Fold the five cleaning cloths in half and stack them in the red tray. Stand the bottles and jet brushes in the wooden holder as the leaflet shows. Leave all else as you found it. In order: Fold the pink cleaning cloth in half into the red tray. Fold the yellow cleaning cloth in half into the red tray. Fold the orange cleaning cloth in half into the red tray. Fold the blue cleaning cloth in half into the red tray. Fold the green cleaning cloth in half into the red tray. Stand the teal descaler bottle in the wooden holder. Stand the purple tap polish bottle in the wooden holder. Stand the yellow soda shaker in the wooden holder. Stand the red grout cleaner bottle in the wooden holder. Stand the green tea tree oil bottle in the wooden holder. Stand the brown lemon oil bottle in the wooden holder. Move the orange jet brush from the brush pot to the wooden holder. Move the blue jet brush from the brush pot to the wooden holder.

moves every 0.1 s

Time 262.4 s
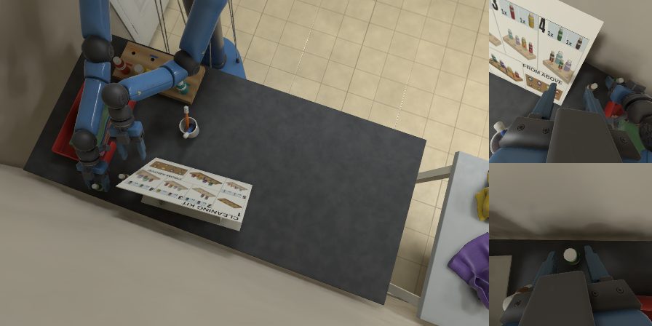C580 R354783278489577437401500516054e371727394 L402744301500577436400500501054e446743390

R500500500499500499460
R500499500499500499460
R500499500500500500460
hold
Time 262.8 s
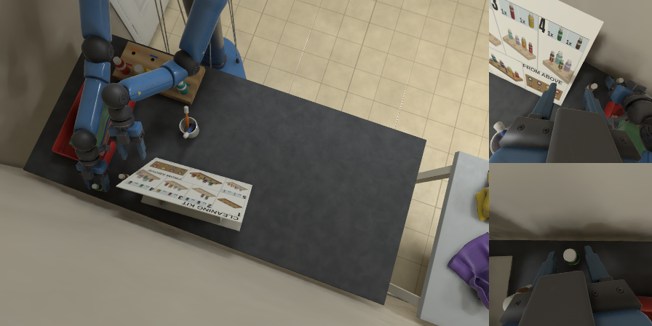C580 R354783278490576436401501516054e371727394 L402744301500577436400500501054e446743390

hold
hold
R500500501500500500460
R500500501500500500462
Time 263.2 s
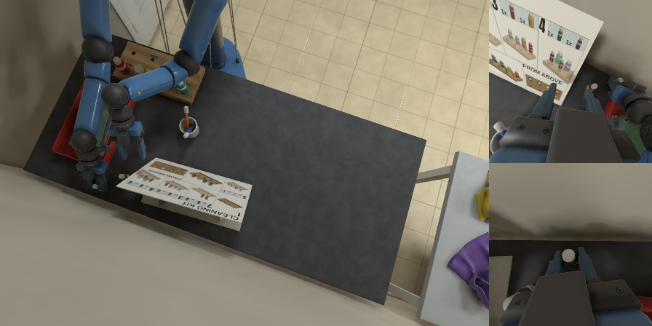C580 R354783278490576436401500516028e371727394 L402744301500577436400500501054e446743390

hold
hold
hold
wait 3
R500493501
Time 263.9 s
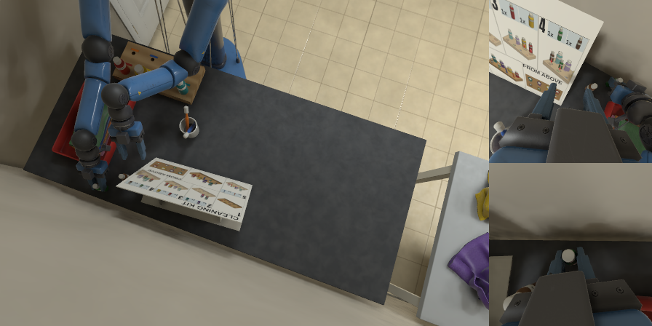C580 R354783278490576436401500516027e371727394 L402744301500577436400500501054e446743390

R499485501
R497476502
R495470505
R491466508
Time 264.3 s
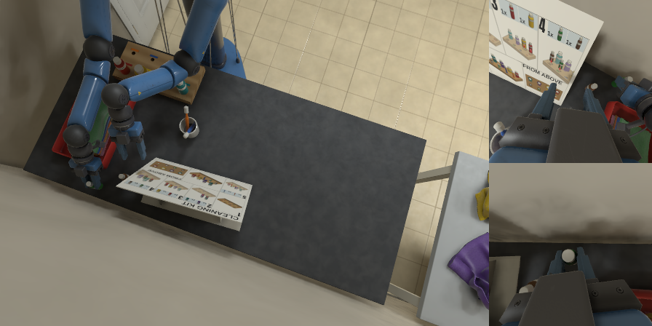C580 R352771280490576436401500516027e371730396 L402744301500577436400500501054e446743390

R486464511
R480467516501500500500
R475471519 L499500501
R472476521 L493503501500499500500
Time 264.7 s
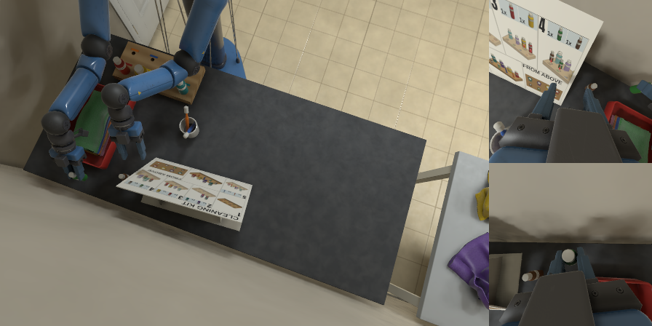C580 R343758287490577437401500516027e367733399 L402744301500577436400500500054e446743390

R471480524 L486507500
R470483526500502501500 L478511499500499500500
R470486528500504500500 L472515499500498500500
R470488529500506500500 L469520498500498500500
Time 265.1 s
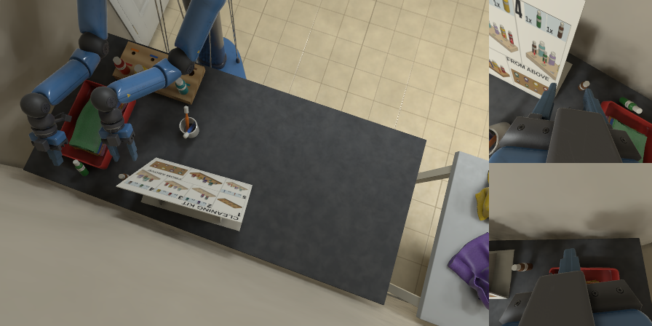C580 R330750300487577437402500520000e361737405 L391750301502577436400500498054e441740390

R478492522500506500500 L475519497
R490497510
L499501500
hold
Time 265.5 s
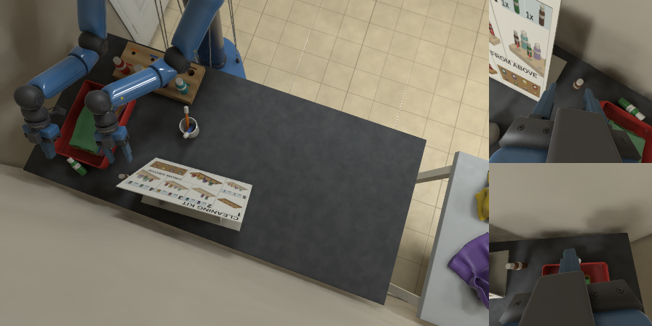C580 R326749304485577438403500524000e359740408 L386754300502577436400500497054e438738390

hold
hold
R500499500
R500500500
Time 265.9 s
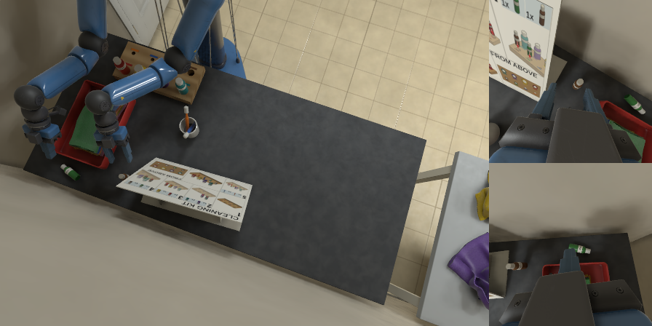C580 R326749304485577438403500524000e360739408 L386754301502577436400500498054e438738390

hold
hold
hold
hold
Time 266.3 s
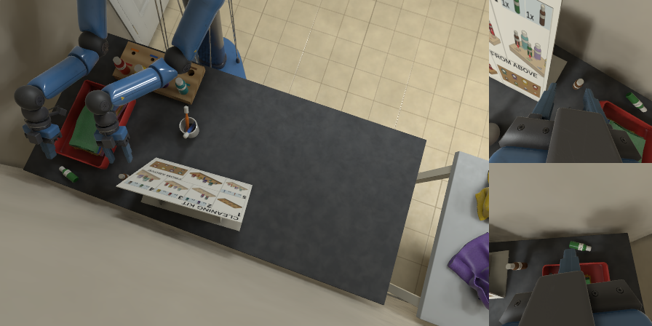C580 R326749304485577438403500524000e360740408 L387754300502577436400500498054e438738390

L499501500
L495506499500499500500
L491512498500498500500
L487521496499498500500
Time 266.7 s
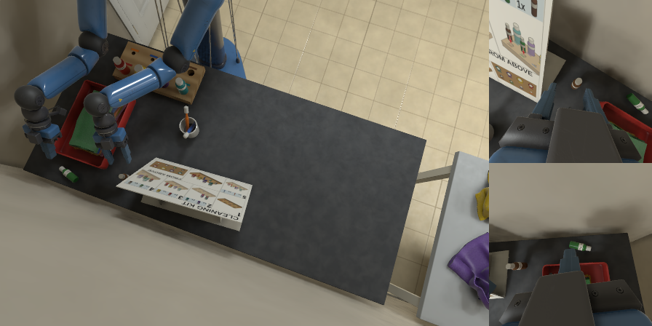C580 R326749304485577438403500524000e360740408 L384757300503577436400500496054e437737390

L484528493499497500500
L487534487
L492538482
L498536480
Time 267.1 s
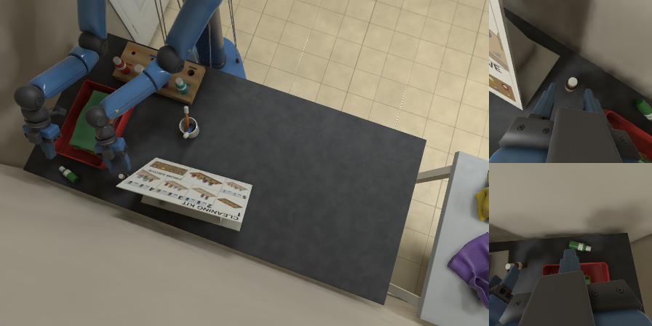C580 R326749304485577438403500524000e360740408 L379774294505576436400501493054e434732387

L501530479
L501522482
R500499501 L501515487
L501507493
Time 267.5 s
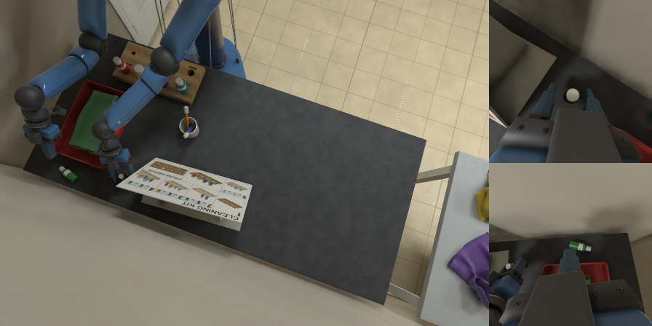C580 R326749304485577438403500524000e360740408 L379783287505576436400501493054e431724381

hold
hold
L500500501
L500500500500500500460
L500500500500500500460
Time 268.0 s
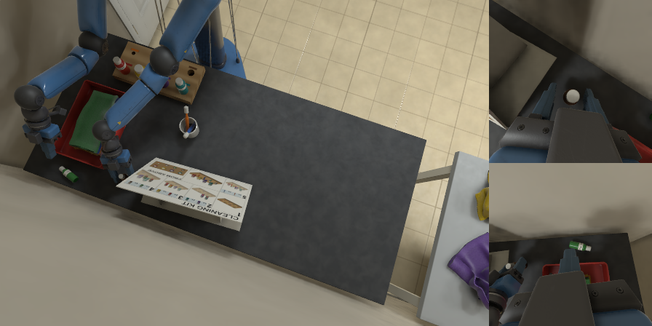C580 R326749304485577438403500524000e360740408 L379783286505576436400500493054e431723381

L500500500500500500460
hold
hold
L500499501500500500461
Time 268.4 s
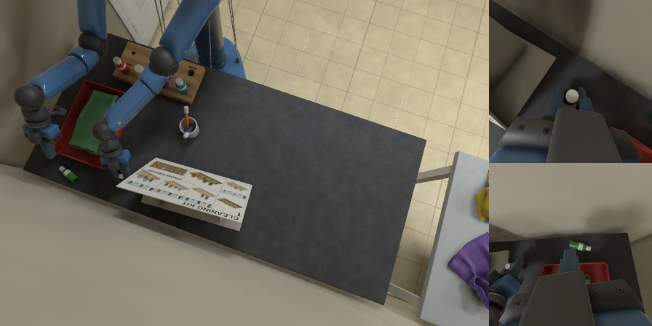C580 R326749304485577438403500524000e360740408 L379783286504576436400500493027e431723381

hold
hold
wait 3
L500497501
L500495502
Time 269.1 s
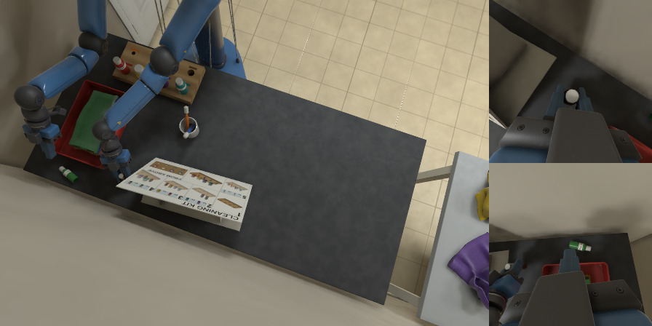C580 R326749304485577438403500524000e360740408 L379783287505576436400500493026e431723381

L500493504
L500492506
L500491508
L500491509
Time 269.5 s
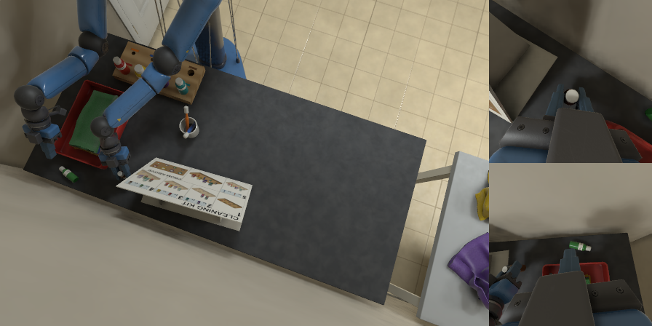C580 R326749304485577438403500524000e360740408 L379780289505577436400500493026e432728383

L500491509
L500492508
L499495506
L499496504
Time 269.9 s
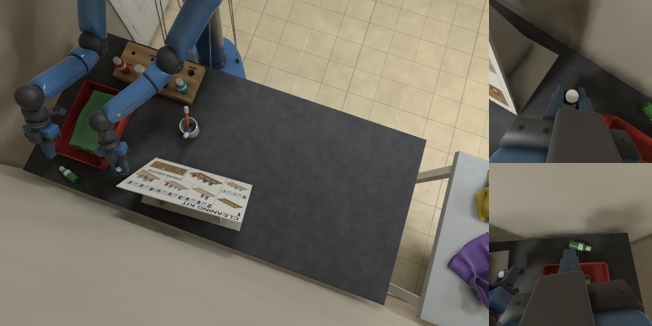C580 R326749304485577438403500524000e360740408 L379777292504577436400500493026e433731386

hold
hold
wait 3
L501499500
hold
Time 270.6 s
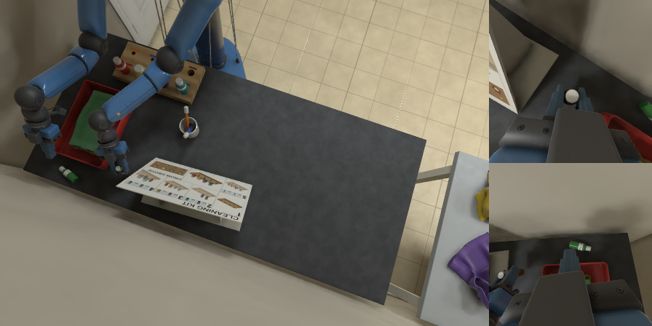C580 R326749304485577438403500524000e360740408 L379776293505576436400500493026e433731386

hold
hold
R499501500501498501510 L500497502500501500500
R499503499502495503508 L500495504
